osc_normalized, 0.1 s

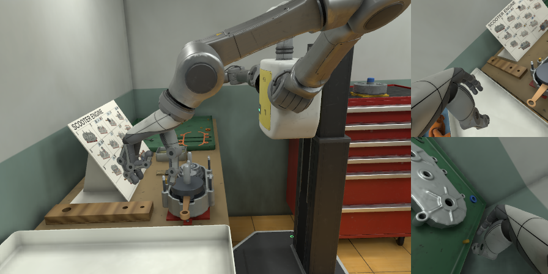R 599 -759 848, 0 -25 -97, 100 0 1, 11, tips 15 31 134, 16 70 136, 7 47 80, -11 43 71. L 458 598 1003, 0 1 -100, -97 25 0, 58, tips 13 -14 134, 26 -88 135, 7 -88 135, -11 -44 71. Base. Camera 347 1118 1243, 1 -96 -30, -100 0 -4

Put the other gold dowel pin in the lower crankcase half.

[0.001, 0.000, -0.004, 0.000, 0.000, 0.000, 0.79, 0.000, 0.000, 0.000, 0.000, 0.000, 0.000, 0.000, 0.000, 0.000, 0.000, 0.000, 0.000, 0.000, 0.000, 0.000, 0.000, 0.000, 0.000, -0.13, 0.000, 0.000, 0.000, 0.000, 0.000, 0.000, 0.000, 0.000, 0.000, 0.000, 0.000, 0.000, 0.000, 0.000, 0.000]
